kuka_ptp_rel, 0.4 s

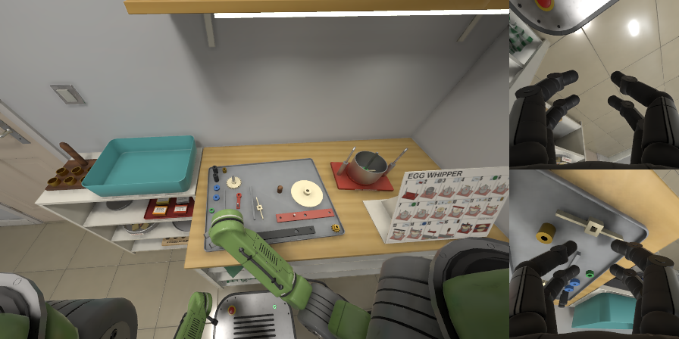R joints -51 -22 45 97 36 -123 -31, 360 100 921, 32 20 -93, -54 84 0, 42, tips 18 -29 147, 18 29 147, -18 29 146, -18 -29 146. L joints -2 -18 -12 72 146 58 147, 130 255 509, -9 24 -97, -83 51 21, 40, tips 18 28 147, 18 -28 147, -18 -28 147, -18 28 147. Torso joints 740. Base. Camera 107 -4 1582, 64 -4 -77, -7 -100 0

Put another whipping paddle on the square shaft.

R: PTP_REL {A1 0.13, A2 0.28, A3 -3.92, A4 -0.80, A5 -3.65, A6 6.69, A7 -3.32}
R: GRIP(41.8)
L: GRIP(39.6)
